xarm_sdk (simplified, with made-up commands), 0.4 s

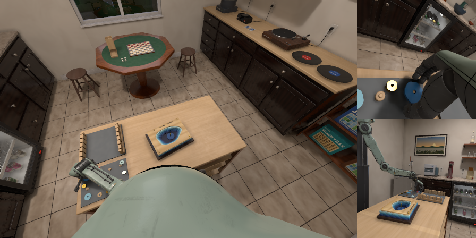R 407 549 30, 0 -1 -100, 38 92 -1, 63, tips 19 15 149, 31 96 150, 8 97 150, -13 48 80. Base. Camera 103 -10 954, 59 -9 -80, -15 -99 0
arm.set_servo_cartesian([406.8, 548.9, 30.0, -179.6, -0.1, 157.4])
arm.set_gripper_position(462)
arm.move_thumb(18.9, 15.1, 148.7)
arm.move_index(30.9, 96.4, 150.2)
arm.move_middle(8.2, 97.2, 149.9)
arm.move_ring(-13.4, 48.3, 79.6)
base.move(0.0, 0.0, 0.0)

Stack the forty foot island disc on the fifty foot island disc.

arm.set_servo_cartesian([406.9, 549.0, 28.7, -179.7, 0.0, 157.4])
arm.set_gripper_position(426)
arm.move_thumb(19.9, 19.1, 148.7)
arm.move_index(30.9, 92.4, 150.2)
arm.move_middle(8.2, 93.2, 149.8)
arm.move_ring(-13.4, 48.3, 79.7)
